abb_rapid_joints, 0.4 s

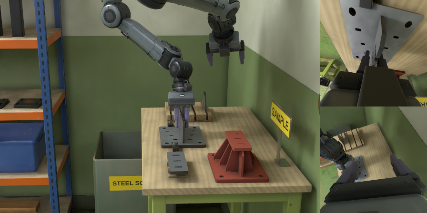R joints 36 44 -62 99 -43 -11 -143, 467 -79 312, 23 64 -74, 97 -23 10, 94. L joints 1 0 -28 62 -29 -50 142, 323 -14 56, 0 -35 -94, 100 0 0, 25. Torso joints 774. Base. Camera 171 -1547 594, 4 96 -29, 100 -5 0
T_ROB_R: MoveAbsJ [35.9,44.1,-62.5,98.8,-42.8,-11.1,-143.2], vmax, fine, tool0;
T_ROB_R: g_MoveTo 94.0;
T_ROB_L: MoveAbsJ [1.3,-0.3,-27.7,61.8,-29.0,-49.7,142.3], vmax, fine, tool0;
T_ROB_L: g_MoveTo 25.2;
Set_torso [774.1];
Set_base [0.0,0.0,0.0];

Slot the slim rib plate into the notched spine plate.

T_ROB_L: MoveAbsJ [-1.0,0.0,-26.2,68.2,-31.3,-54.0,143.9], vmax, fine, tool0;
